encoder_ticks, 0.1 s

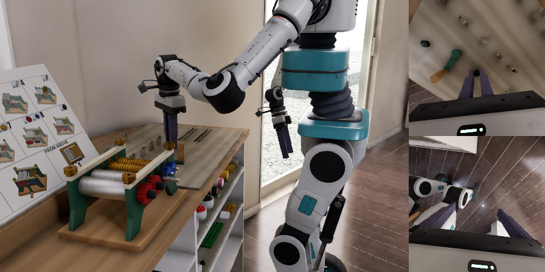R joints 55 57 -124 104 -111 40 -129, 163 -278 616, -30 14 -94, 4 -99 -16, 128. L joints 33 36 -41 97 48 -100 93, 450 238 784, 1 -1 -100, 82 -58 1, 17. Torso joints 388. Base. Camera -109 1269 1175, 38 -88 -30, -92 -39 -2
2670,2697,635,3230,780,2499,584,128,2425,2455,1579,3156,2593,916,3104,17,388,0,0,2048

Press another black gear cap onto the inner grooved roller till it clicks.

2670,2697,635,3231,779,2500,585,128,2407,2491,1629,3237,2614,913,3142,0,388,0,0,2048
